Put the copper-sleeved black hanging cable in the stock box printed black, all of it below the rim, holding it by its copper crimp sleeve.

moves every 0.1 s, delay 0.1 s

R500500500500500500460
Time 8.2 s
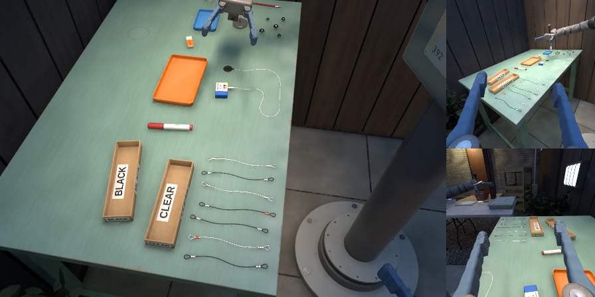C552 R501651465487509401402486512124e591634544 L550646295447507585582531548124e660658273

R500501494501502498460
R501502486502504494460
R502504473503508490500
R502506463505511486460
R502508456506514484460
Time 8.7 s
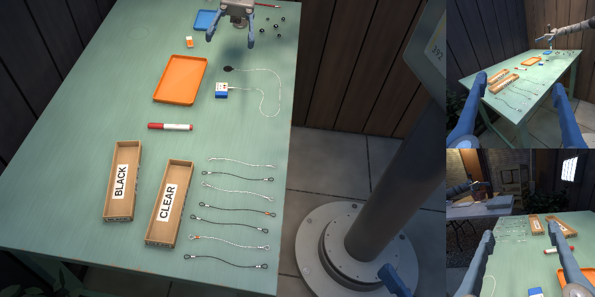C552 R502652460483512402402493517089e592633545 L550646295447507585582531548124e660659273

R503509452507515483460
R503509451508517483460
R504509451508517483479
R504508455508516485500
R503506461507514488500
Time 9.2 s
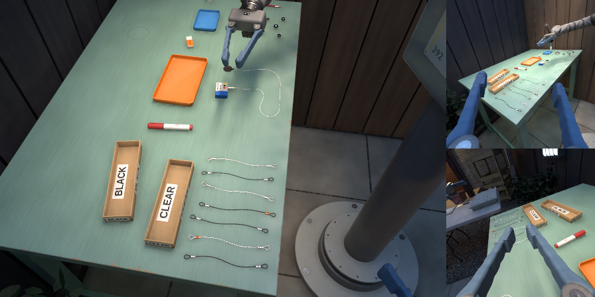C552 R503656440468529410408513537022e592627547 L550646295447507585582531548124e660658273

R503505467506512490500
R503505470505511491500e478488494
R504505470505511491500
R503505470505511491500
R503505469506511491500
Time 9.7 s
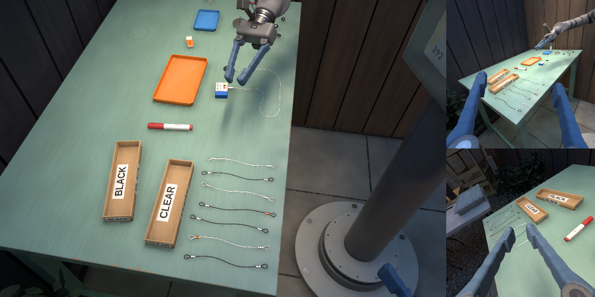C552 R505659427459541419418521553022e584622545 L550646295447507585582531548124e660658273

R502507465507513490500
R502509460508516488500
R502510456509519488500e452533454
R502510454509520487500e445526445
R503511453510520488500e441518437
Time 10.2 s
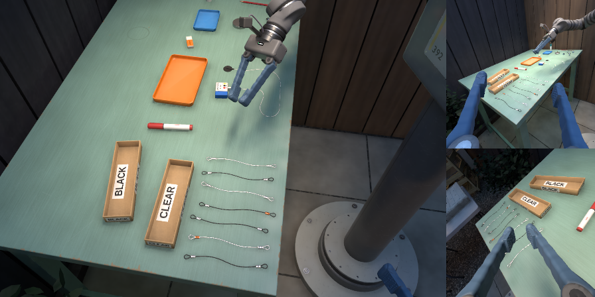C552 R506663411452556433434527570022e571631534 L550646295447507585582531548124e660658273

R504512453510519488500e440507432
R506512456510517488500e440481435
R505512461509516489500e443459439
R505512464509516490500e448450438
R505515463509517490500e455455430
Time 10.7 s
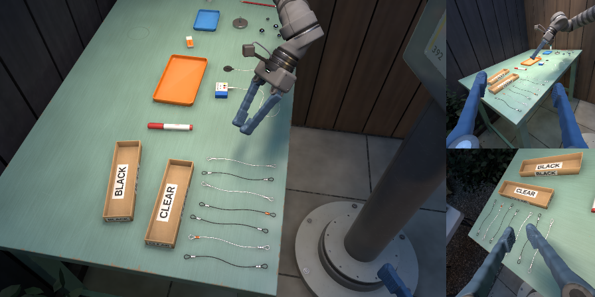C552 R508667393448572453457526587022e548631509 L550646295447507585582531548124e660658273

R505517460510518489500e462461421
R506519458510519489500e469463415
R506521457510520489500e477464412
R507523458510520490500e485467412
R507526460509520490500e493471414
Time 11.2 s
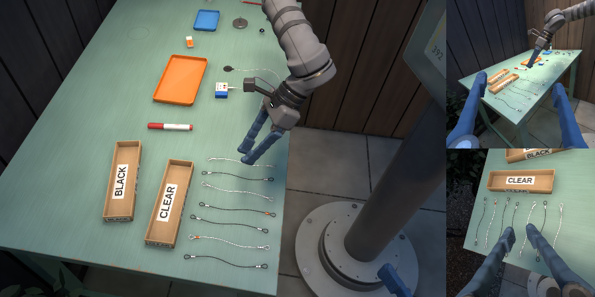C552 R510675376451584477485518597022e533615478 L550646295447507585582531548124e660658273

R507529463509520491500e501478418
R506533467509521491500e507488423
R506537473508521491500e511503432
R505538480507520492500
R504533489505516494500
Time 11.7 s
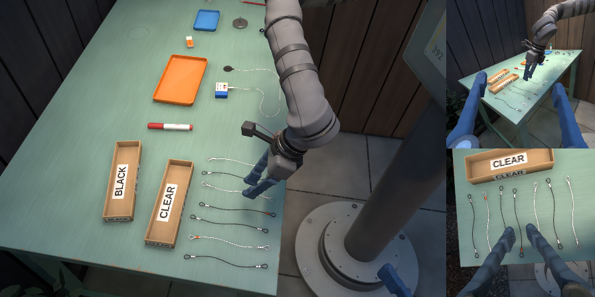C552 R513688363459591502515505599022e533607445 L550646295447507585582531548124e660658273

R503525495504511496500
R501514499502506498500
hold
hold
hold
